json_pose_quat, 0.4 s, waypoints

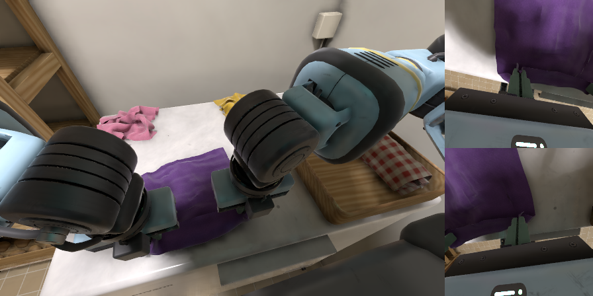R 348 -98 55, 10 1 -99, 0 -100 -1, 2. L 342 70 52, 10 0 -99, 1 -100 0, 2. Base. Camera 212 -21 389, 65 -18 -74, -26 -96 0
{"right": {"position": [0.348, -0.098, 0.055], "rotation": [0.004, -0.999, -0.002, -0.050], "gripper": 0.002}, "left": {"position": [0.342, 0.070, 0.052], "rotation": [0.000, 0.999, 0.005, 0.052], "gripper": 0.002}, "base": [0.000, 0.000, 0.000]}

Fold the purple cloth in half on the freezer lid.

{"right": {"position": [0.379, -0.094, 0.059], "rotation": [0.005, -0.999, -0.029, -0.037]}, "left": {"position": [0.366, 0.073, 0.057], "rotation": [-0.001, 0.999, 0.030, 0.035]}}
